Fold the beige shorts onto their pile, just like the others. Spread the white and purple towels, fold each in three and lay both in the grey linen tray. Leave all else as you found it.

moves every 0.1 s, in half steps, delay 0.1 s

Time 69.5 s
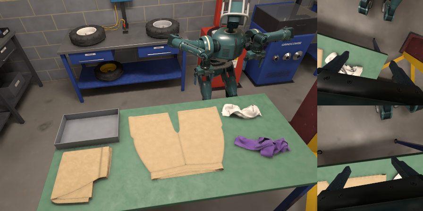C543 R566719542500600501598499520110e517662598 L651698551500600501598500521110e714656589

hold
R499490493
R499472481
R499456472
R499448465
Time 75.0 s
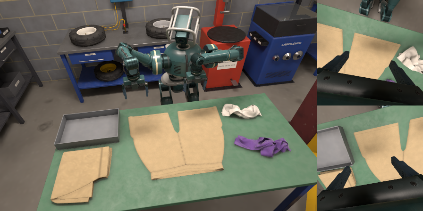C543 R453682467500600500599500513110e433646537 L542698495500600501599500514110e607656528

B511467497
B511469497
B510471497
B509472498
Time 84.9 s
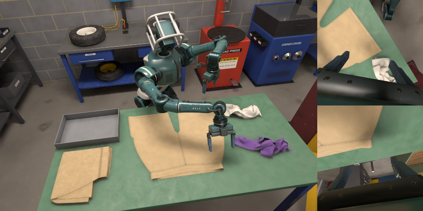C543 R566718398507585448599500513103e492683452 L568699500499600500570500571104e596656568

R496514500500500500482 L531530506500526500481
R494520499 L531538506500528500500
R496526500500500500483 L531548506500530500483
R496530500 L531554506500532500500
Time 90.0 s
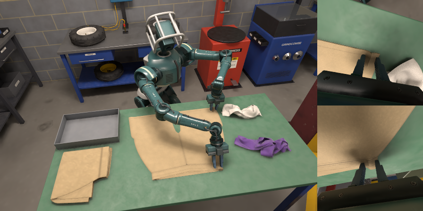C543 R564748390507584447599500513026e492698451 L582750503500600500599500514027e609685572

L502508501
hold
R501508498502500501495 L502508501501500498496
hold
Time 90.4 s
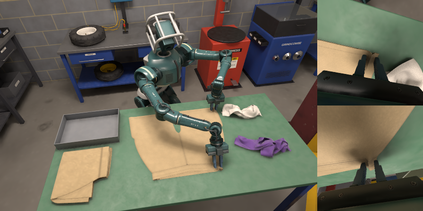C543 R564748390507584447599500513018e492698451 L582750503499600499599501514018e609685572

hold
hold
R501508498500500500495 L502506501503500499495
hold
R499508497 L502508501
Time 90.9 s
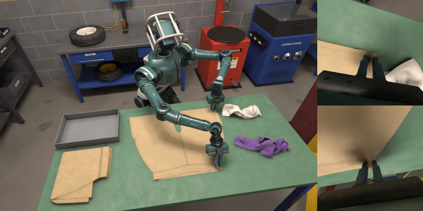C543 R565748391507585447599500514013e493698451 L582750503500600500599500514014e609685572

hold
R499508497500500500496 L502508501500500500496
hold
hold
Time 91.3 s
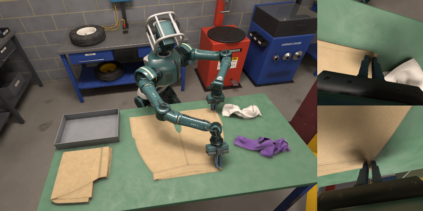C543 R565748390507584447599500514010e492698451 L582750503500600499599500514010e609685572

hold
R499508497502500501497 L504506502503500499497
L504508502
hold
hold
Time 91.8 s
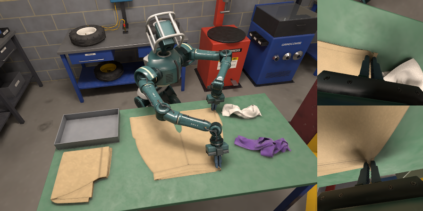C543 R565748390507585447599500514007e493698451 L582750503500600500599500514007e609685572

hold
hold
hold
hold
hold
hold
hold
hold
hold
hold
hold
hold
hold
hold
hold
hold
hold
L502506501
R499510497
L502508501500500500500
R499508497
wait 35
R499504497 L500494500
R499498497 L497480501
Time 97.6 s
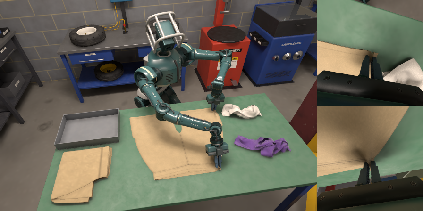C543 R565748390507585447599500514007e493698451 L582750503500600499599500514007e609685572

R496490498 L494466499
R496484498 L489458499
R498482499 L485452498
R498482499 L483450498503500499500
